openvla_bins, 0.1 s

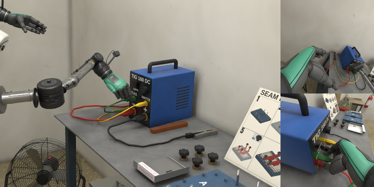R -55 21 1764, 38 75 54, 60 25 -76, 9, tips 11 32 123, 15 67 126, 6 45 62, -10 43 56, -22 42 51. L -499 -304 1850, 71 64 -30, -55 24 -80, 96, tips 15 12 123, 21 -106 124, 4 -106 125, -13 -107 122, -28 -104 102. Base. Camera 663, 4 -95 -30

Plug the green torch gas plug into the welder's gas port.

121 119 118 128 128 128 76 129 124 128 128 131 128 128 130 131 128 127 131 129 127 131 128 128 128 128 128 128 255 128 128 128 128 128 128 128 128 128 128 128 128 128 128 128 128 128 128
